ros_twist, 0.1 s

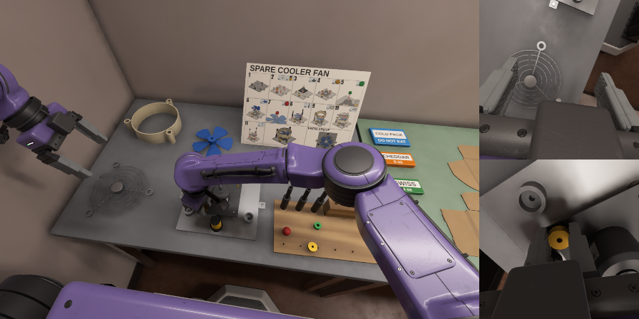R 383 160 41, 0 0 -100, 95 -30 0, 24. L 381 396 273, 6 -37 -93, -99 -17 1, 94. Base. Head 8 54. Camera 122 10 679, 58 8 -81, 13 -99 0

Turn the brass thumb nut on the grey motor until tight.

right_twist: {linear: {x: 0.000, y: 0.000, z: 0.000}, angular: {x: 0.00, y: 0.01, z: -2.24}}
right_gripper: {position: 0.018}
left_twist: {linear: {x: 0.000, y: 0.000, z: 0.000}, angular: {x: 0.00, y: 0.00, z: 0.00}}
left_gripper: {position: 0.094}
cmd_vel: {linear: {x: 0.000, y: 0.000}, angular: {z: 0.00}}
head: {pan: 0.00, tilt: 0.00}
